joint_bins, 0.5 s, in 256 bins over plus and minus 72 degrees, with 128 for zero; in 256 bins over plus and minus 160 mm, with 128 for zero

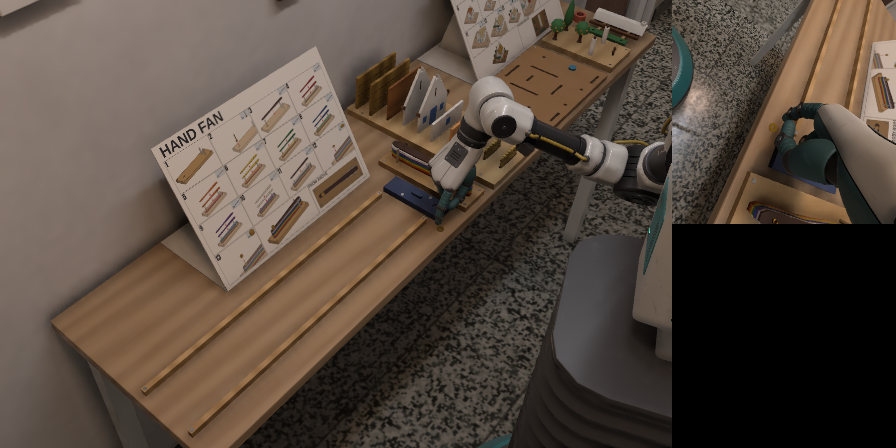R joints 5 36 121 51 -96 -41, 391 -319 834, -3 -29 -96, 47 84 -26, 0, tips 33 78 94, 29 110 121, 5 40 64, -10 37 59, -22 37 54. Torso joints 324. Base. Camera 232 780 1866, 25 -65 -72, -94 -35 0

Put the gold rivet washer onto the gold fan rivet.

122 141 122 164 161 128 0 128 128 128 128 128 128 128 128 128 128 128 128 128 128 128 128 128 128 128
